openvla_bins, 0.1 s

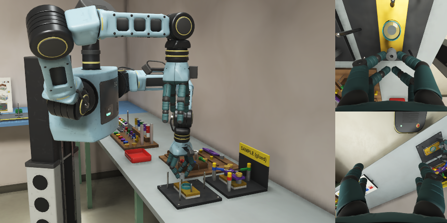R 23 3 911, -1 98 20, 16 -20 97, 112, tips 19 -66 131, 19 66 131, -19 66 131, -19 -66 131. L 47 235 1340, -4 96 29, -92 8 -38, 17, tips 19 17 131, 19 -16 131, -19 -9 129, -19 9 129. Base. Camera 566, 1 -98 -20

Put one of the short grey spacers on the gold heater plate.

128 128 128 128 128 128 255 128 128 128 128 128 128 128 128 128 128 128 128 128 131 129 128 128 128 5 128 128 128 128 128 128 128 128 128 128 128 128 128 128 128
